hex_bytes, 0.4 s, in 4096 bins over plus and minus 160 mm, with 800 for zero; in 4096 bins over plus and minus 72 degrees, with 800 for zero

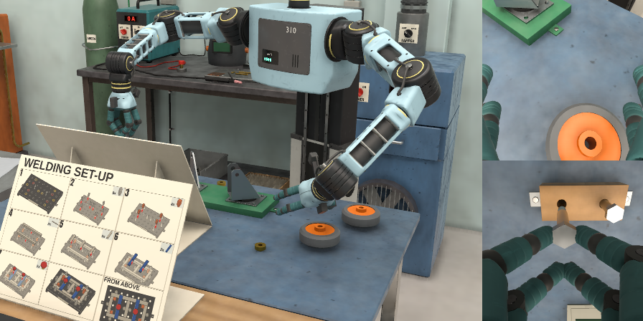R -364 557 1877, 0 100 -1, 91 0 -41, 12, tips 18 -13 131, 19 16 131, -19 6 130, -19 -4 130. L 160 593 1415, -21 57 80, 96 -1 26, 112, tips 19 66 131, 19 -66 131, -19 -66 131, -19 65 131. Base. Camera 1495, 0 33 95, 100 -1 0

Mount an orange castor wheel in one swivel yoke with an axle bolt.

7F88087C980680B801FFF800800800800800800800800800800800800800800800800800800000800800800800800800800800800800800800800800800
